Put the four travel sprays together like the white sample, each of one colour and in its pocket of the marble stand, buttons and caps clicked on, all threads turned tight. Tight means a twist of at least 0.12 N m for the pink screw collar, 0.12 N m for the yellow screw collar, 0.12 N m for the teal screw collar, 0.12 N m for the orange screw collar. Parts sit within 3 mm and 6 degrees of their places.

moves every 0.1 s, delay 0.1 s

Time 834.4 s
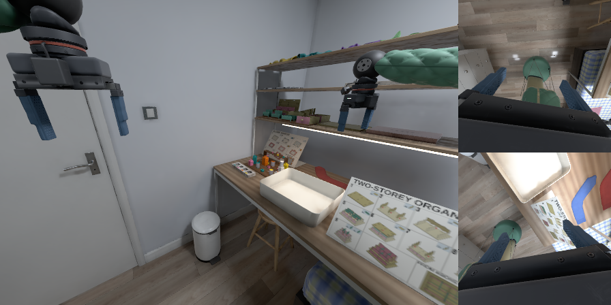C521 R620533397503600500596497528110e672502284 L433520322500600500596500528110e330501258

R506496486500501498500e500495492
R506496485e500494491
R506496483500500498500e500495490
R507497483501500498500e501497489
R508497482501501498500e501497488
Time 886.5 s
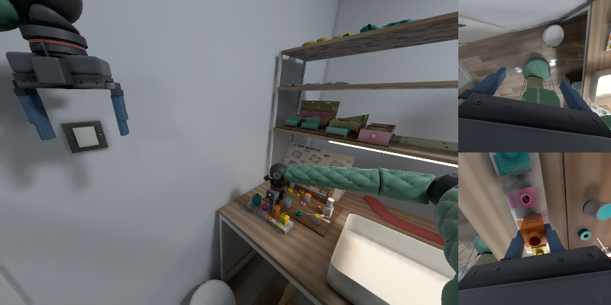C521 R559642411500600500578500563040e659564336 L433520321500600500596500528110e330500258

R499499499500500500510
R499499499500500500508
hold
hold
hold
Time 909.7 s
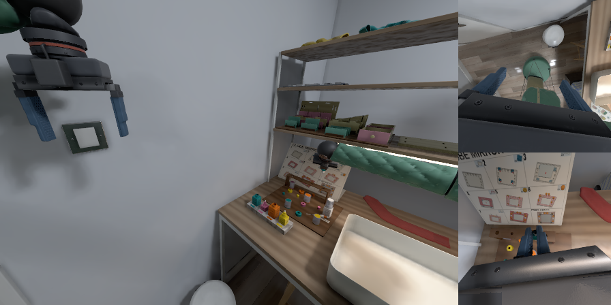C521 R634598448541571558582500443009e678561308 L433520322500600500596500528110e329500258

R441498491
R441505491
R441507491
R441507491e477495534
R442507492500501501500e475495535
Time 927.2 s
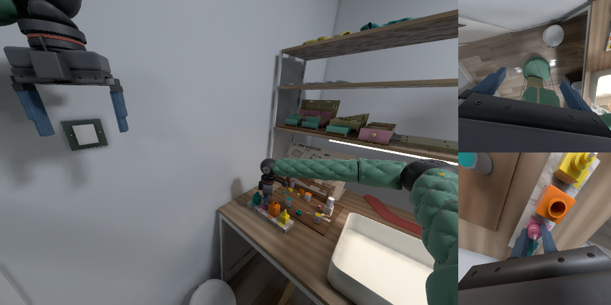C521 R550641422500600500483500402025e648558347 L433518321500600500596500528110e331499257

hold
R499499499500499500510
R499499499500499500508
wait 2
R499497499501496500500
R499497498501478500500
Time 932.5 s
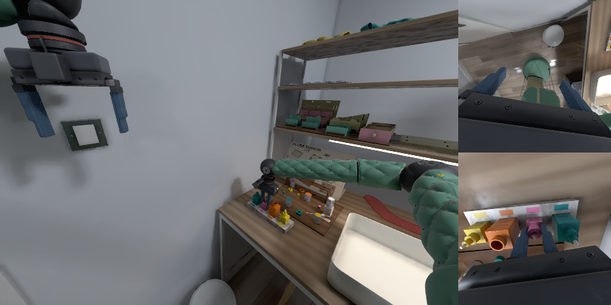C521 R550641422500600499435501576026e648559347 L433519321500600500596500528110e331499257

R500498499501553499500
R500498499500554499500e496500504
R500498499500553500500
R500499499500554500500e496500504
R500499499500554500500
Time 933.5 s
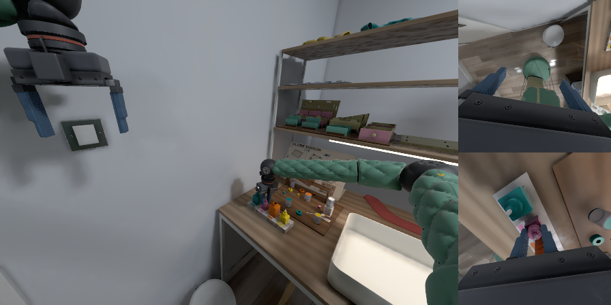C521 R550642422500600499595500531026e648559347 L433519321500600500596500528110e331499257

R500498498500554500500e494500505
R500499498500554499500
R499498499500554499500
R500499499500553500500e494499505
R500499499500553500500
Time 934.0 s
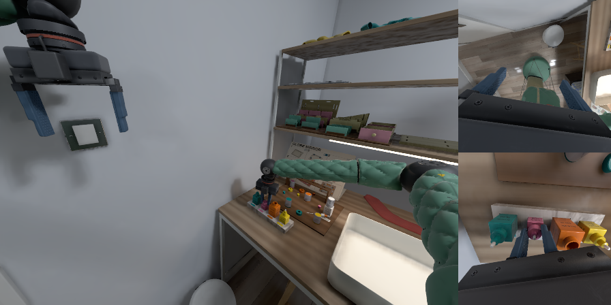C521 R550641422500600500578500437026e648559347 L433518321500600500596500528110e331499257

R500498499500553500500
R500498498500552500500e496502504
R500498498500551500500
R499498499500531499500
R499499499500511499500
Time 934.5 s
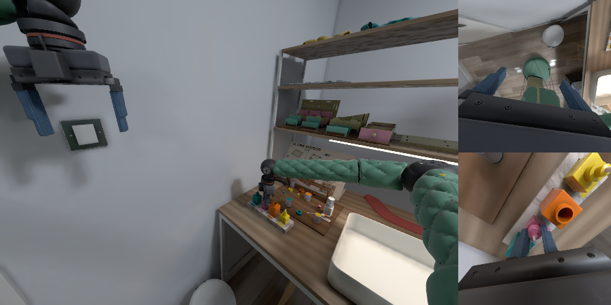C521 R550641422499600500493500400026e649559346 L433518321500600500596500528110e331499257

R499498499500502500500
hold
hold
R500498499500500500510
R500498499500500500508
hold
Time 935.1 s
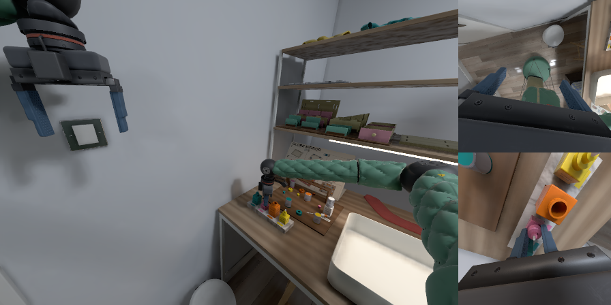C521 R550641422500600500483500401026e648559347 L433518321500600500596500528110e331499257

hold
R499498498500496500500
R499498498500478500500e493499506
R499499499500458500500
R499498499501447500500
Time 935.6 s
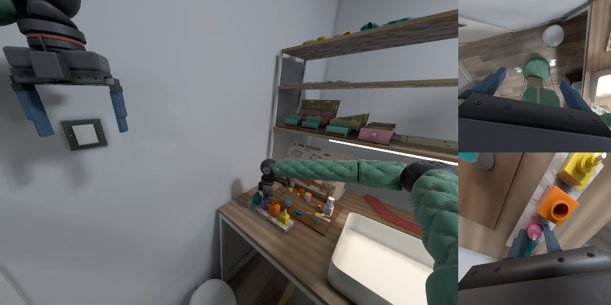C521 R550641422500600500496500400034e648558347 L433518321500600500596500528110e331499257

R500498499501445500500e494501505
R500498499500445500500
R500498499500445500500
R499498499500445500500e496500504
R499498499500446500500
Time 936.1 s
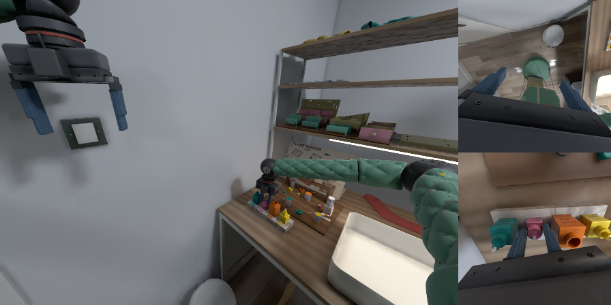C521 R550641422499600500582500442034e649558346 L433517321500600500596500528110e331499257

R499498499500445500500
R500500498500446499500e494501505
R500498499501445500500
R499497499500446500500
R499497499500445500500e496500504
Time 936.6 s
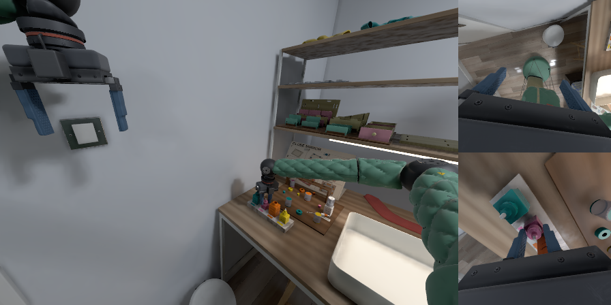C521 R550641422500600500593500537034e648558347 L433517321500600500596500528110e331499257

R499498499500446500500
R500498498500445500500e496499504
R500500498500449500500
R499498499501467500500
hold
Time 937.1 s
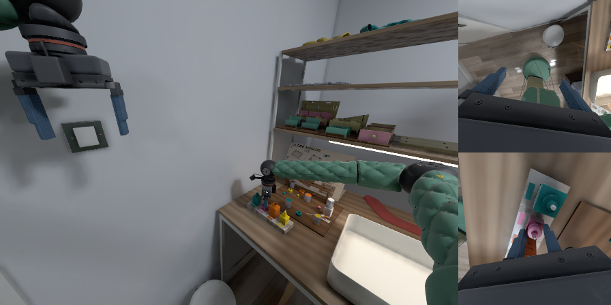C521 R550643422500600499520501598034e648560347 L433520321500600500596500528110e331500257

R499497499500498500500
hold
R500498499
R500498499500501500486
hold
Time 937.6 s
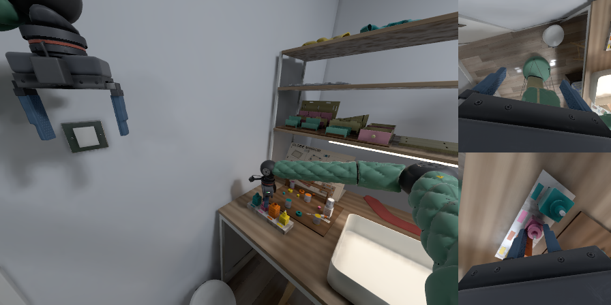C521 R550643422500600499509501600034e648560347 L433520321500600500596500528110e331500257

hold
hold
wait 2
R499498499501503499492
R499499499501522499500
R500499499500543500500e494502505
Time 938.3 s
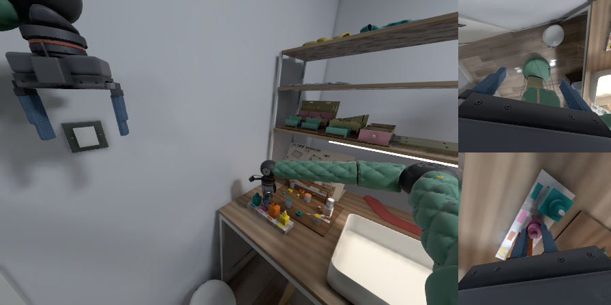C521 R550643422500600500512500599026e648560347 L433520321500600500596500528110e331500257

R500499499500553501500
R500499499500554500500
R500499499500554499500e496501504
R500499499500555500500
R499499499500555500500e494499505
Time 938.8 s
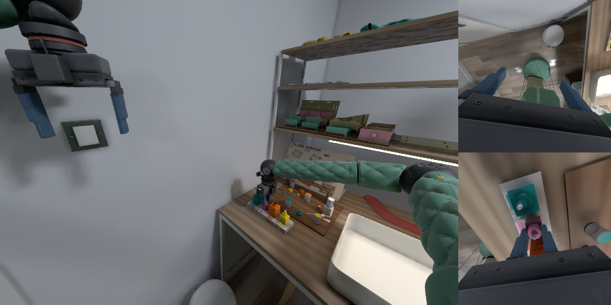C521 R550643422500600499585501552026e648561347 L433520321500600500596500528110e331499257

R500499499500552499500
R500499499500532499500
hold
hold
hold
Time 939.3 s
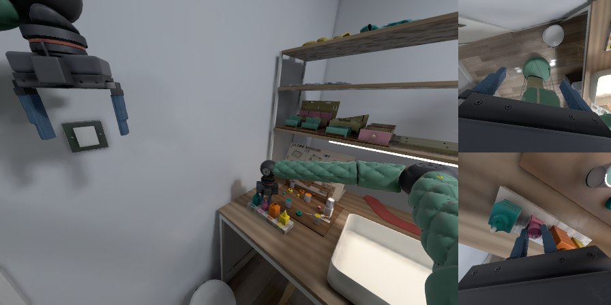C521 R550643422500600500599500486026e648561347 L433520321500600500596500528110e331500257

hold
hold
R500500499500509500490
R500501499500518500500
R500501499500523500500
R500501499500525499500e493500506
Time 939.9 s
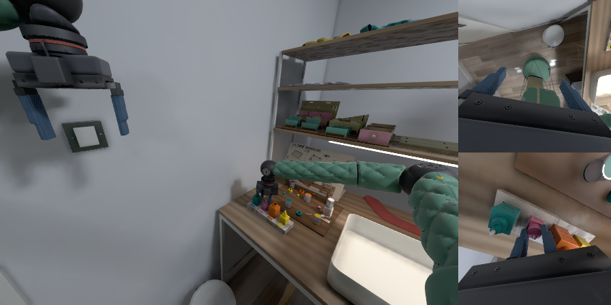C521 R550643422499600500597501474026e649561347 L433520321500600500596500528110e331500257

R500501499500524499500
R500501499500521499500
R500501499500513500500
R500501499500506500500
hold
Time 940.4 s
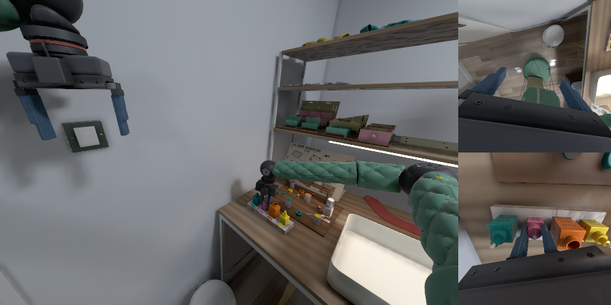C521 R550643422500600500581500442026e648561347 L433520321500600500596500528110e331500258

hold
hold
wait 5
R500501499500509500500
R500501499500516500500
R500501499500513500500
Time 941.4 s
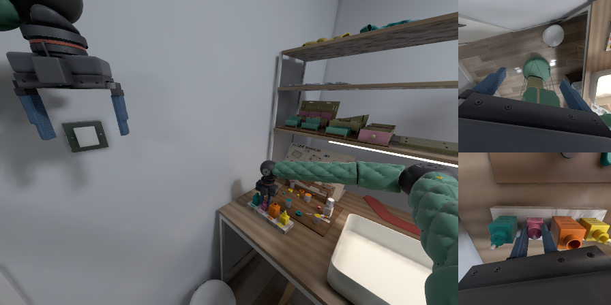C521 R550643423500600500578500437026e648561347 L433520321500600500596500528110e331500258

hold
hold
hold
R500500499500509500500
R500500499500516500500e494499505
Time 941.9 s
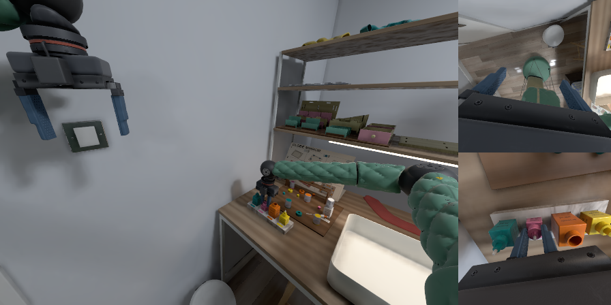C521 R550643423500600500571500429026e648562347 L433520321500600500596500528110e331500258

R500500498501513500500
R499500498
hold
hold
hold
hold
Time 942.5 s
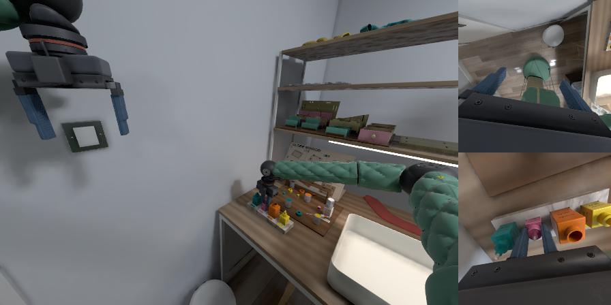C521 R550643422500600500560501420025e649561347 L433520321500600500596500528110e331500257

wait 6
R499500499500509500500
R499500499500516500500
R499500498500513500500
R499500498500507500500
hold
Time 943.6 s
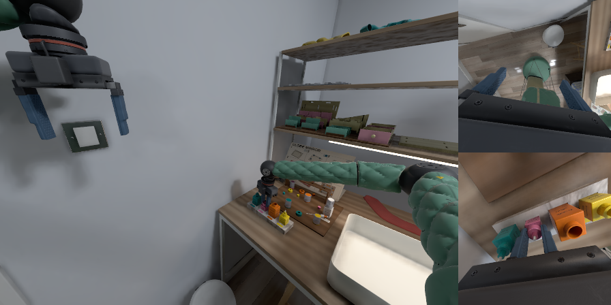C521 R550643423500600501549501413026e648561347 L433520321500600500596500528110e331500257

hold
R499500499499510500500
R500500499499517500500
R499500499500514500500
hold
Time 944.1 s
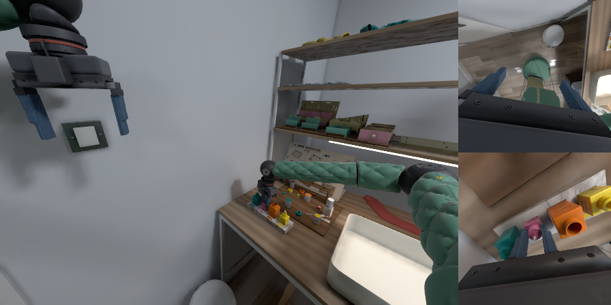C521 R550643423500600500538500407026e648561347 L433520321500600500596500528110e331500257

hold
R499499499500501500510
R499498499500500500509
hold
R499499498500502500500
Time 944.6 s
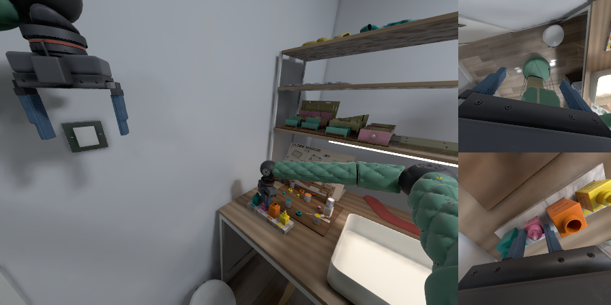C521 R550643423500600500534500406036e648561347 L433520321500600500596500528110e331500257

hold
hold
hold
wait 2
R500486499
R501473500501499500500e497490502
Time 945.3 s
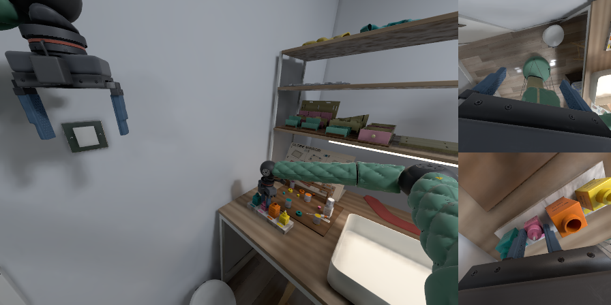C521 R550644422500600500532500405035e648562347 L433520321500600500596500528110e331500257

R505468503501491500500
R510473507500481500507
R514482513500473500500
R517493515500467500500
R518499516500465500500e495501505
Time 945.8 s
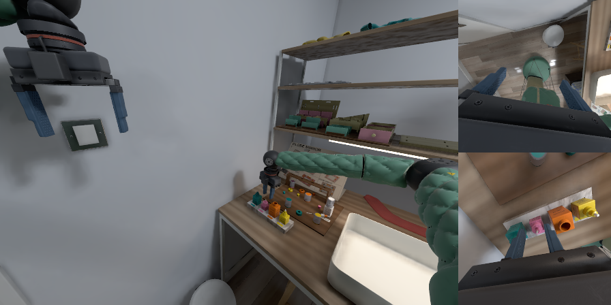C521 R554630426500600500554500416042e650556345 L433519321500600500596500528110e331499257

R518500516500464500500e496499504
R518499516500464500500
R518499515500465499500
R518498515501465499500
R518500515501466500500
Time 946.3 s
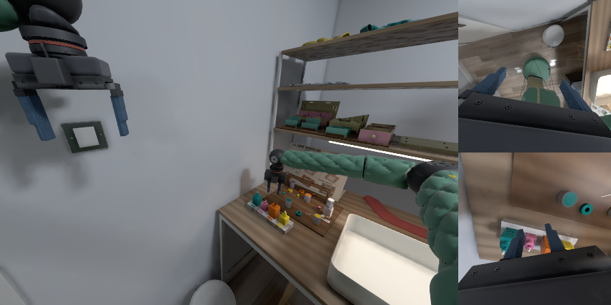C521 R564632435500600499594500467042e651558344 L433520321500600500596500528110e330500257

R518500515500466500500e494502506
R518499516500465500500e493500506
R518498516500464500500e493499506
R518500515501465500500
R518497517501464500500
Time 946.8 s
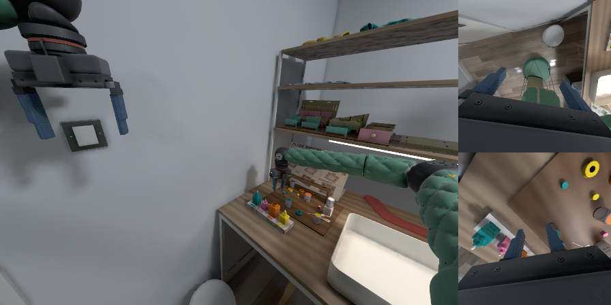C521 R574632444500600499595501530042e651557344 L433519321500600500596500528110e330499257

R519500515500464499500
R518499515500465499500
R518500515501466500500e491502509
R518499516501465500500e491499508
R518498515501465500500
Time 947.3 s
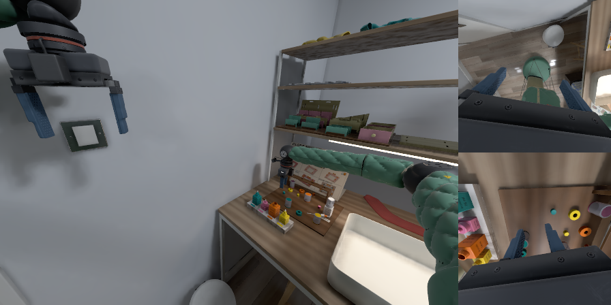C521 R584633453500600499557501582042e649559345 L433519321500600500596500528110e330499257

R518499515500465500500
R519499516500465499500
R518499516501465499500
R519500515501464500500e487502512
R518499515500465500500
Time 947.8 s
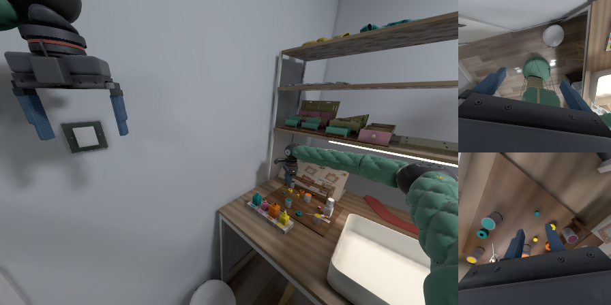C521 R594634462500600500496500600042e647561348 L433520321500600500596500528110e330500257

R517499515500466500500
R517502514501467500500
R515505512501472499500
R509510507501483499500
R502513502500493500500
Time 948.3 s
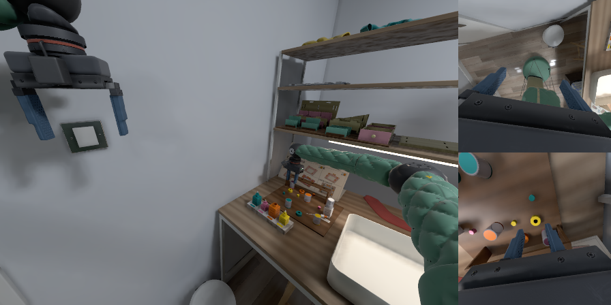C521 R603636470500600500440500580042e643563350 L433520321500600500596500528110e330500257

R500509499
Re491501507
R499499498
hold
hold
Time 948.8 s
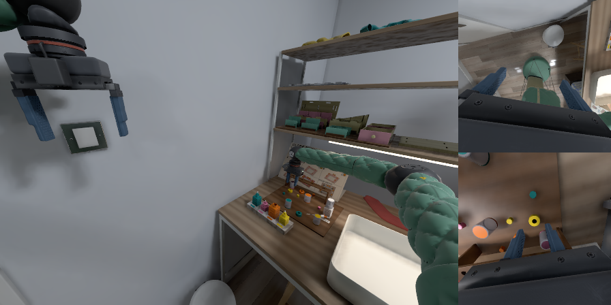C521 R604641471500600500435500576042e642564351 L433520321500600500596500528110e330500256

R500498499
R500500499
R499507498
R498516497
R498521498
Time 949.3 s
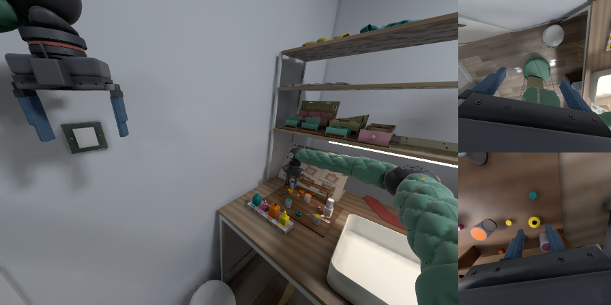C521 R604644471500600499436500576042e642565351 L433520321500600500596500528110e330500257

R499521499
R500520499
R500517498
R499509498
hold
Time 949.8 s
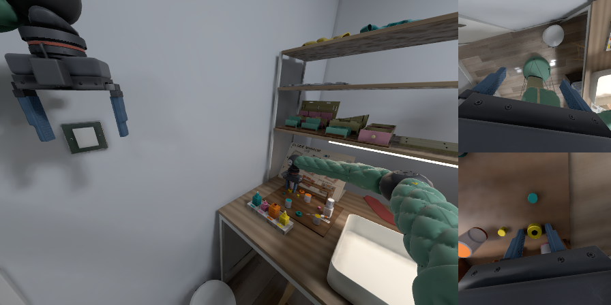C521 R604656470500600499436500576042e641570352 L433520321500600500596500528110e330500257

R499497499
R499497499501500500479
hold
hold
hold
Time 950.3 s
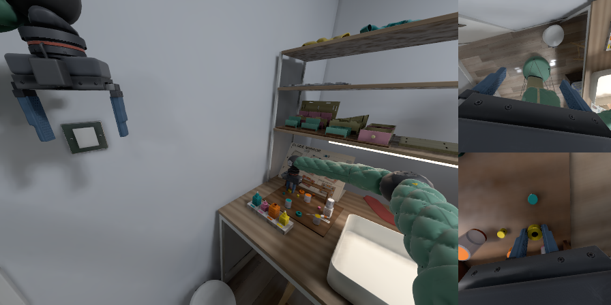C521 R603656471500600500436500576028e641571352 L433520321500600500596500528110e330500257

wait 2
R498487496500498500490
R496477490500495500500e501492500
R490473475500486500500e511487492
R483475460500477500500
R479476452500472500500
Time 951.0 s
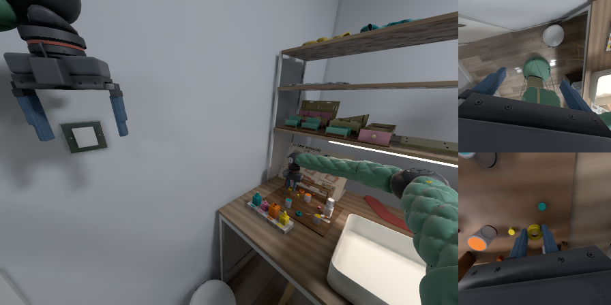C521 R601648463500600500425500566028e646567348 L433521321500600500596500528110e330500256

R478478449499471500500
R476480448499470500500
R475480447499469500500
R476480448499469500500e515495483 Le502502506
R477479448499469500500e513495484
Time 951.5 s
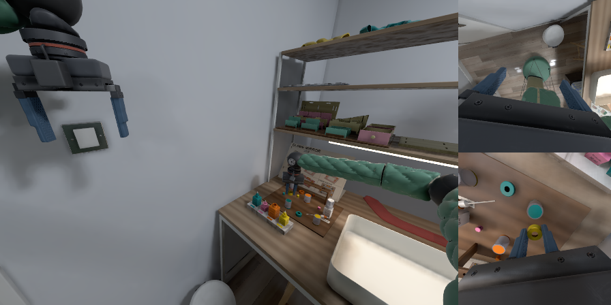C521 R589637437500600501401500517028e660563335 L433521321500600500596500528110e330500257

R477479448499470500500e512497485
R477480448499470500500e511499486
R476481448499469500500e509497488 Le502500505
R476483447499469500500e508499489
R478490451499471500500e506499491
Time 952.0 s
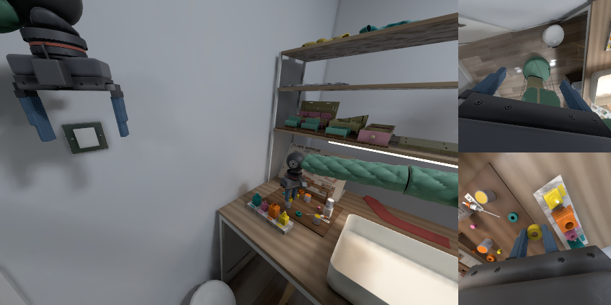C521 R577627410501600501408501462028e668560324 L433520321500600500596500528110e330500257

R481499459499476500500
R488510475500485500500
R496516490
R500512498
R499504499
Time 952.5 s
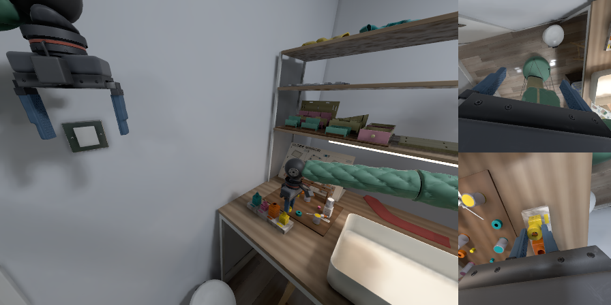C521 R571630396500600500422501437028e671561321 L433520322500600500596500528110e330500258

R499499499
R499498498500500500500
hold
hold
hold
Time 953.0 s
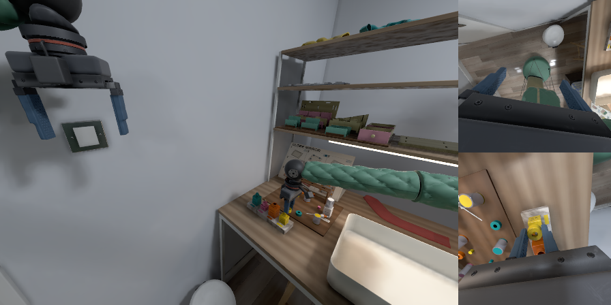C521 R571631396500600500422500437028e671561320 L433520321500600500596500528110e330500257

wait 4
R496499504
R492501508
R493506506
R497510501
R499511499
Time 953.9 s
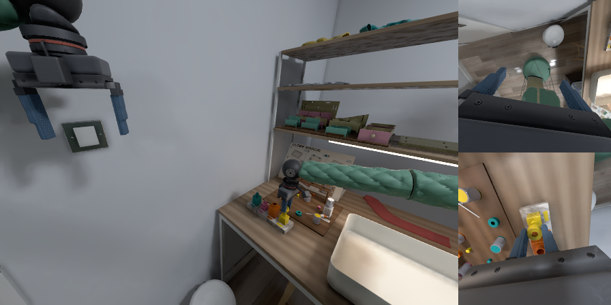C521 R569632399500600500422500437028e669561323 L433520322500600500596500528110e330500257

R500510499
R500509499
R499507498
R499504499
hold
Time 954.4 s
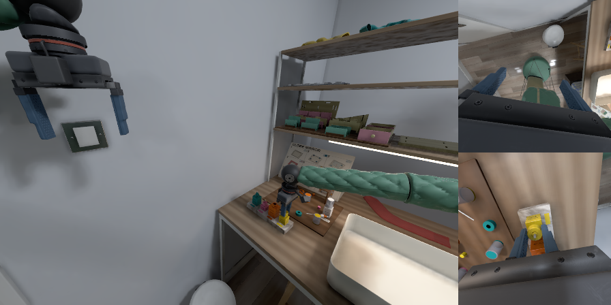C521 R569638399500600500422500437028e669563324 L433520321500600500596500528110e330500257

hold
hold
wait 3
R499499499500522501500
R499499500500545500500e497500505
R499499500500555500500
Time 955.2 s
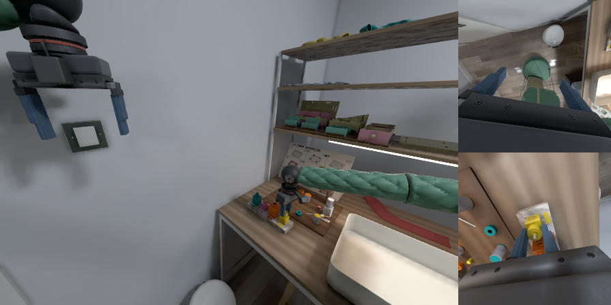C521 R568638399500600500411500455028e669563324 L433520321500600500596500528110e330500257

R499499500501554500500
R499499499501555500500e498500504
R500499499501553500500
R500499499500554500500
R500499499500555500500e497501505
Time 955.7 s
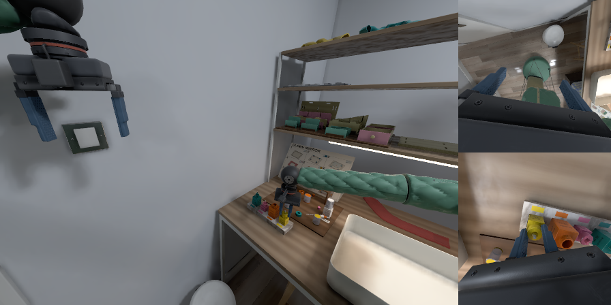C521 R568639399500600500414500550028e668564324 L433521321500600500596500528110e330500257

R500499499500555499500
R500499499500553499500
R500499499500554500500e497501505
R500499499500554500500
R500499499500554499500
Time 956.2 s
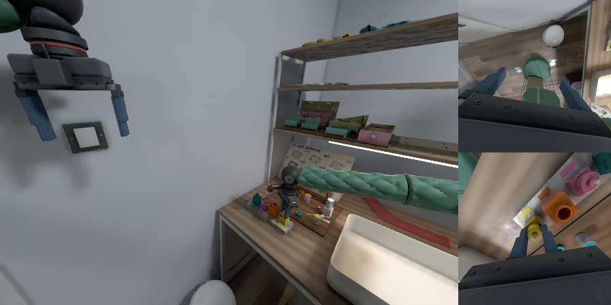C521 R568639399499600500496500600028e669564324 L433520321500600500596500528110e330500257

R500499498500555499500e497500506
R500499498500555500500
R500499498500554500500
R500499498499554500500
R500499498499554500500e496498507
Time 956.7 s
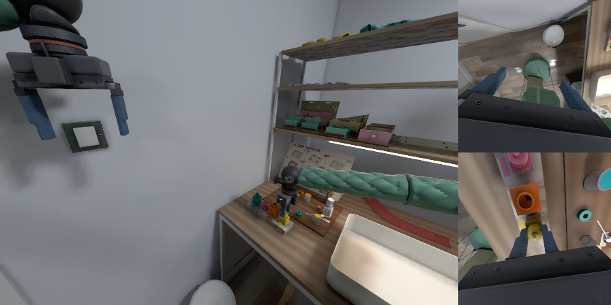C521 R568639399500600501582500557028e669564324 L433520321500600500596500528110e330500257

R499499498499554500500
R499499498500554500500
R500499498500554500500
R500499498500555500500
R499499498499555500500e496501506
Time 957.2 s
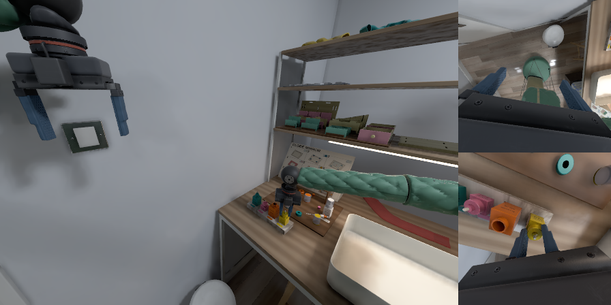C521 R568639399500600500593500463028e669564324 L433520321500600500596500528110e330500257

R499499498500555500500
R499499499500554500500e497499505
R499499499500555501500
R499499499500554500500
R499499498500550500500
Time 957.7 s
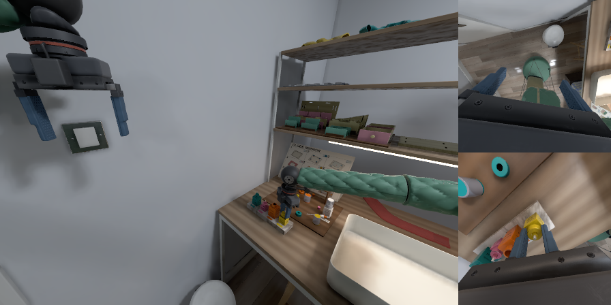C521 R568640399500600500518500402028e668565324 L433520321500600500596500528110e330500257

R499499499500533500500
hold
hold
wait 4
R499499499500500500510
R499499498500500500508
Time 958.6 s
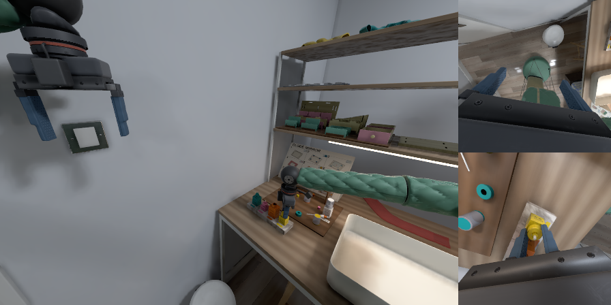C521 R568640399500600500479500402028e668566324 L433520321500600500596500528110e330500257

hold
R500498499
R500498499501493500500e498496504
R500498499500473500500
R499497499500455500500
